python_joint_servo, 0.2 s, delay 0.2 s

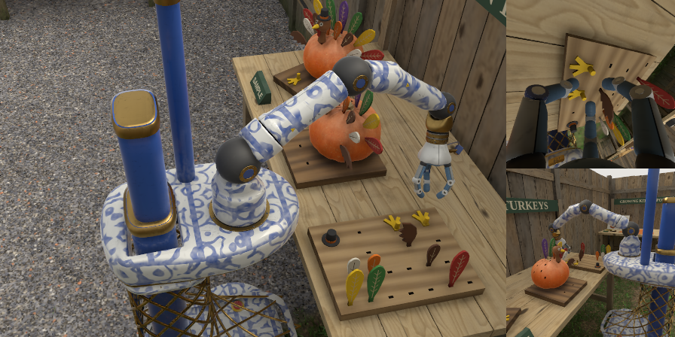R joints -15 57 -11 67 -14 67 121, 615 0 130, -11 -38 -92, -25 -88 40, 41, tips 0 -29 146, 25 14 147, -25 14 147. Torso joints 515. Base. Camera -123 -958 1230, 16 72 -68, 98 -22 0
arm.servo_j([-0.265, 0.992, -0.185, 1.178, -0.236, 1.163, 2.115])
arm.gripper.move(0.041)
arm.move_thumb(0.000, -0.029, 0.146)
arm.move_index(0.025, 0.014, 0.147)
arm.move_middle(-0.025, 0.014, 0.147)
torso.move(0.515)
base.move(0.000, 0.000, 0.000)

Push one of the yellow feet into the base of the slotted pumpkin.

arm.servo_j([-0.247, 1.056, -0.196, 1.157, -0.225, 1.135, 2.136])
arm.move_middle(-0.024, 0.014, 0.147)
